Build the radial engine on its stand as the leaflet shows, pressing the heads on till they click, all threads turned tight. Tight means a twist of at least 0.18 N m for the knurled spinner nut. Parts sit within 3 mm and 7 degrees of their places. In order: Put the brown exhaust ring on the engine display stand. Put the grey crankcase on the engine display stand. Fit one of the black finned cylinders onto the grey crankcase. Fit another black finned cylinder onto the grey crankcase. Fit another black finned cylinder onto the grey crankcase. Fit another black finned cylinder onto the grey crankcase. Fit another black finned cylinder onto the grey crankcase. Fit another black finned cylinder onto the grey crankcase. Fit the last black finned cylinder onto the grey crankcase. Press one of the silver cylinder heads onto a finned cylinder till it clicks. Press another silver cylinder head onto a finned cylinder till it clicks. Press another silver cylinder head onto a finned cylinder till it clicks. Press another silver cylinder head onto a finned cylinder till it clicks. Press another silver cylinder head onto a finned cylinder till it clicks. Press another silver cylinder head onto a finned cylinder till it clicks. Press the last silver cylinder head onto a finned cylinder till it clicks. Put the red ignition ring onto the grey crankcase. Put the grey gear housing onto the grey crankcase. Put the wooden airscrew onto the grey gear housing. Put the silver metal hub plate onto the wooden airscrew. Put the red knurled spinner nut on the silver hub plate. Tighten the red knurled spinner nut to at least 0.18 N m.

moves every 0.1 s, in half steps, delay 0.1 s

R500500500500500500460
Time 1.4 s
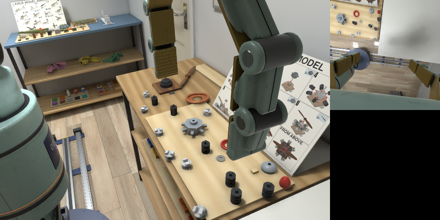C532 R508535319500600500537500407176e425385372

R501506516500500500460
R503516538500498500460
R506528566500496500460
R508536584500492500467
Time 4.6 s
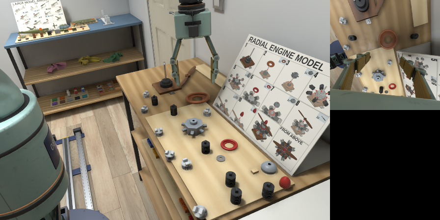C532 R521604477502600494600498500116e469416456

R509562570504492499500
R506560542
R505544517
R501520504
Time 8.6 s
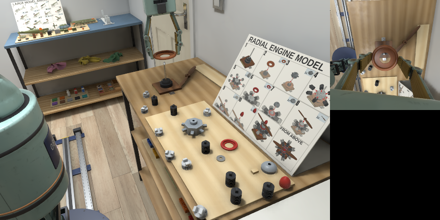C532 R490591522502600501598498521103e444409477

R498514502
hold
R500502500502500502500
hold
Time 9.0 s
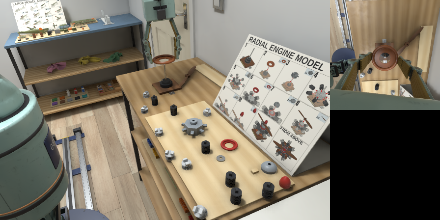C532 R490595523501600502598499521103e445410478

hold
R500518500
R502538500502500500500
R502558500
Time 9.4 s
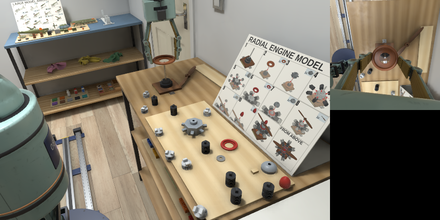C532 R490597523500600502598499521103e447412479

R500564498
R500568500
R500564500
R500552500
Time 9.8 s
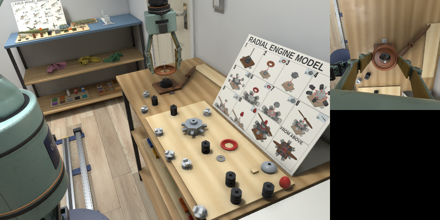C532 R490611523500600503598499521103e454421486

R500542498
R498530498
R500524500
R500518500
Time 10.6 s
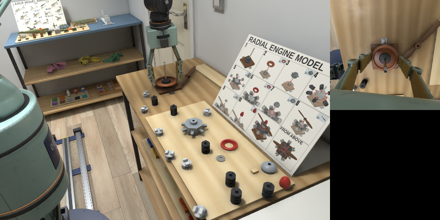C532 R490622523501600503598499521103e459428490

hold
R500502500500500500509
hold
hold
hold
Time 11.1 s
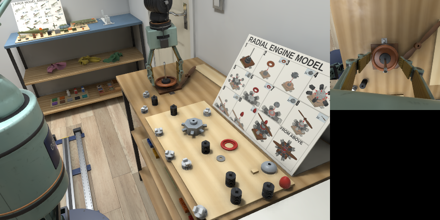C532 R490622523500600503598499521112e459428490

R500494500
R500474500
R502452491
R509442464500506500500
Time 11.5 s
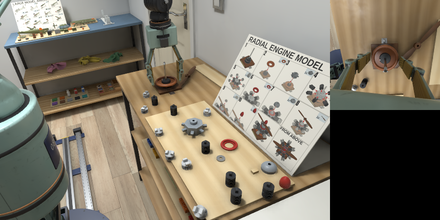C532 R490619523501600503598499521112e457424488

R520446431498510500500
R525458408498516502500
R528468399498520502500
R531476394498522500500
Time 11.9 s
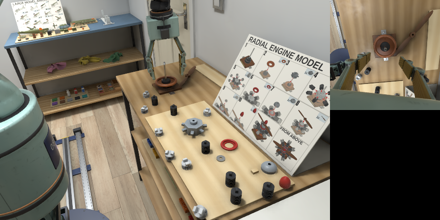C532 R494608508501600503599499512112e458415473

R529480395496522501500
R529482395496522501500
R529484393496522501500
R528484391494522501500
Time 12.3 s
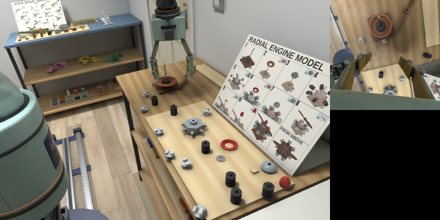C532 R501604485501600504600500496112e462410457

R531486393494522501500
R529488393494522501500
R529488393496522501500
R531490393496522499500
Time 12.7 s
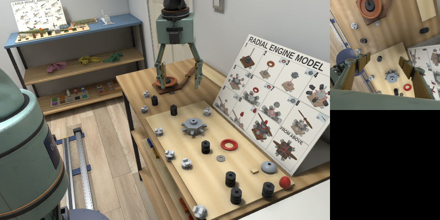C532 R507601463500600503598501480112e465407441

R531494393494522499500
R529504395494518499500
R528514401494514499500
R520534433496508501500
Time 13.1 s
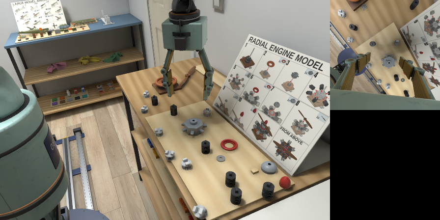C532 R513600440500600502594501466112e469407427

R510546468496504501500
R504534489
R500512498
hold
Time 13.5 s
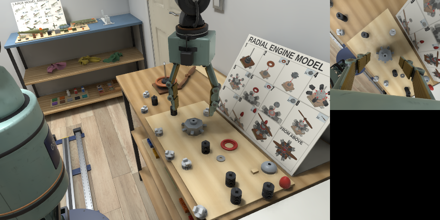C532 R515607433499600501593501463112e475412425

R500502502498500498500
hold
hold
R500516500500500500460
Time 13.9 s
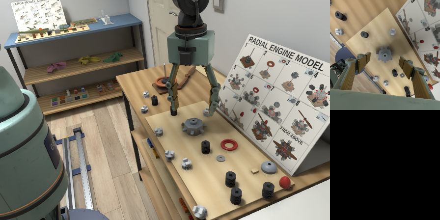C532 R515607434500600500593500463112e475412426

R500532498500500500460
R500542498500500500460
R500540500500500500460
R500530500500500498460
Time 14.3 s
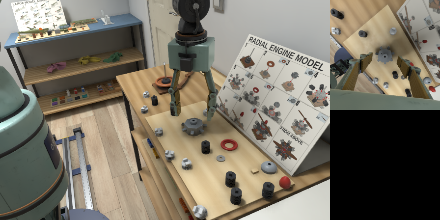C532 R515613433500600500593500463084e481417427

R500522500500500498460
R500510500
R500504500
hold
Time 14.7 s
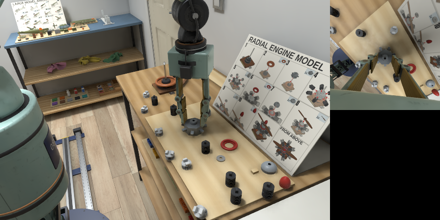C532 R515618434500600500593500463040e483419427

hold
hold
hold
hold
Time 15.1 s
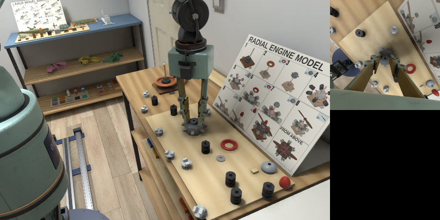C532 R515617434501600500593499463037e483419427

R500500500500500500486
hold
hold
hold
hold
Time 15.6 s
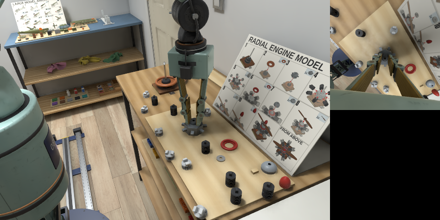C532 R515617434501600500593500463025e483419427

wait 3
R500476502
R498450511500498500500
R489432537500488500500
R482436568500476500500
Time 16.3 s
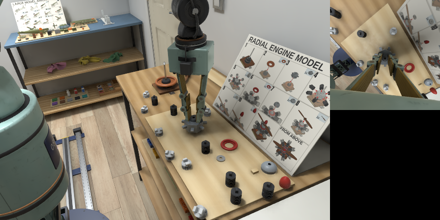C532 R514610435501600500594499465025e476413428

R476444590500464502500
R472452599500458502500
R472458603500454502500
R473460605502452502500
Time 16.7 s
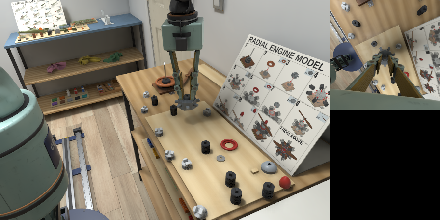C532 R509599454501600499600499490025e463406440

R471464605502452502500
R471466605502452502500
R471464607502454502500
R471466605505454503500
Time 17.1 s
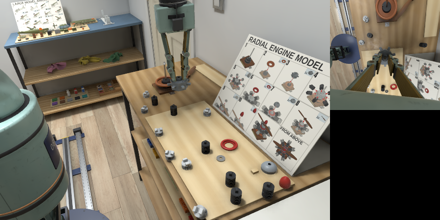C532 R503591476501600498597499525025e452402452

R471468605505452503500
R471468607505452503500
R471470607503452504500
R471474607502454502500
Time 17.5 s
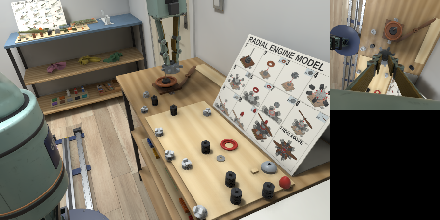C532 R497584498501600499582500557025e444401461

R471482607504460501500
R472492601504468501500
R481518573505480503500
R489538541505490503500
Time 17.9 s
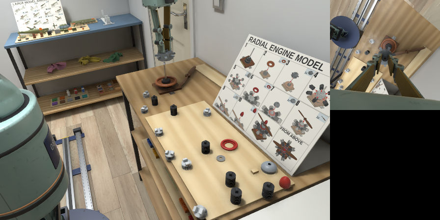C532 R491581520501600498564501577025e439403472

R497532515
R499512504
hold
hold
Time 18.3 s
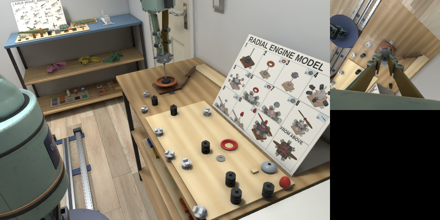C532 R490586523500600500562500578025e441406474

hold
hold
R500504502
R500506502
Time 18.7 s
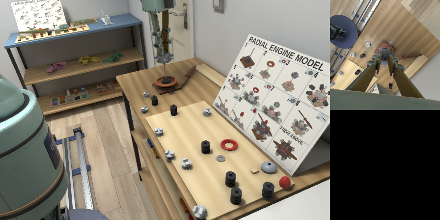C532 R490586523500600500562500578025e442406474

R500508502
R500508500
R500510500
R500508500
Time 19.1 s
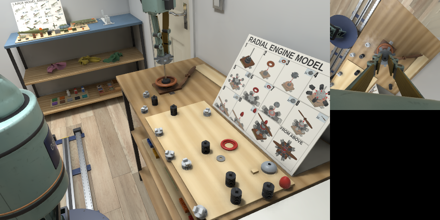C532 R490588523499600500562500578025e443407475

R500504500
hold
hold
R500512500
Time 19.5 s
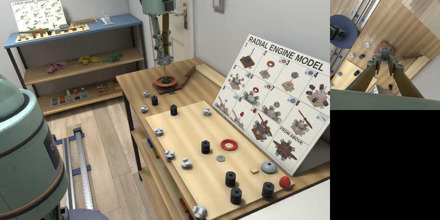C532 R490589523499600500562500578025e443407475

R500526500
R500540500
R500546500
R500552500
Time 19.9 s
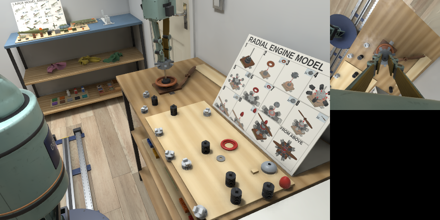C532 R490596523499600500562500578025e447411479

R500552500
R500544500
R500532500
R500516500
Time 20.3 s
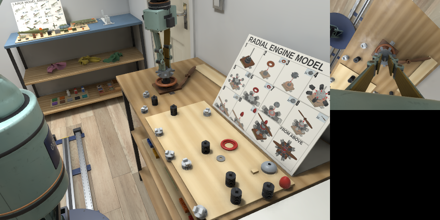C532 R490605523499600500562500578024e451417483

hold
hold
hold
hold
R500500500500492500500
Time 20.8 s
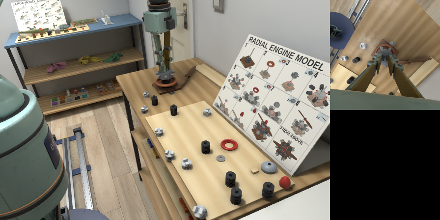C532 R490606523499600500562500578024e451417484

R500502500500484500500
R500506500
R500508500
R500508500
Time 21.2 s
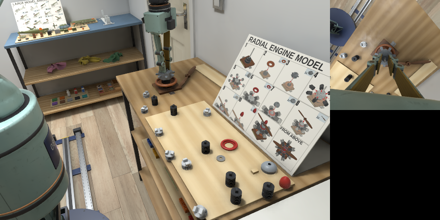C532 R490607523499600500557500582024e452418484

R500506500
R500504500
hold
hold
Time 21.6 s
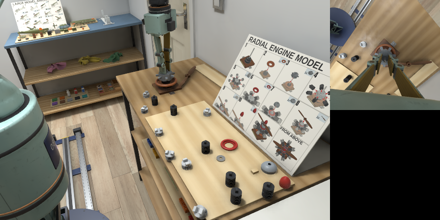C532 R490608523499600500557500582024e452419485

hold
R500504500
R500510500
R500512500
R500510500
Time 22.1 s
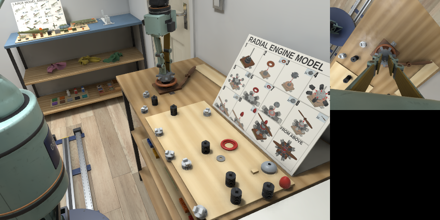C532 R490609523499600500557500582024e453420485

hold
hold
R500504502500500500509
hold
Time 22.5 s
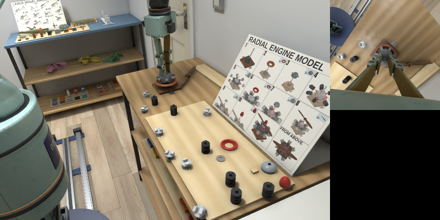C532 R490610523500600500557500582024e453420486

hold
hold
hold
R500504498
R500492500
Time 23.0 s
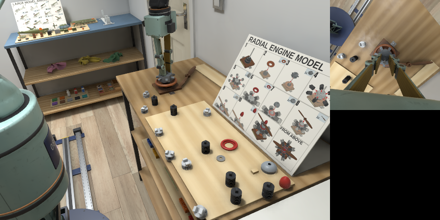C532 R490610523500600500557500582033e453420486

R500468500
R505438503508504500500
R512414508518514499500
R516408511526520495500
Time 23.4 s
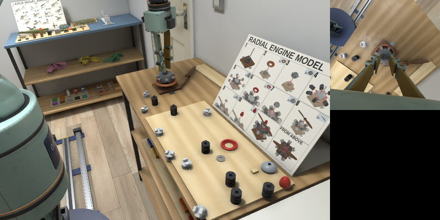C532 R491601524500600504559497581034e448412478

R514416512529522491500
R514422508528522485500
R512414500527524479500
R509404494523526471500
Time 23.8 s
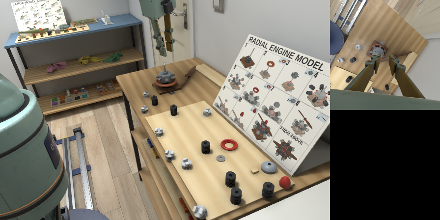C532 R494583526511597523570476568034e437398464

R495414474516526466500
R480438459509522464500
R470478451497516462500
R468516449485510464500
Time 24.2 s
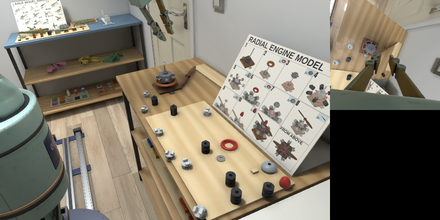C532 R492566520539588529571452551034e419388456

R472538456475506464500
R472542460468504461500
R473542464462502460500
R476544470456500461500
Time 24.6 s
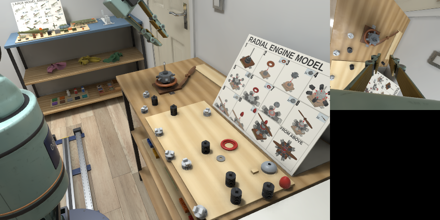C532 R486572510562577514558443558034e416395475

R479540473455498464500
R480536481457498467500
R485534483458498469500
R483532485458500471500
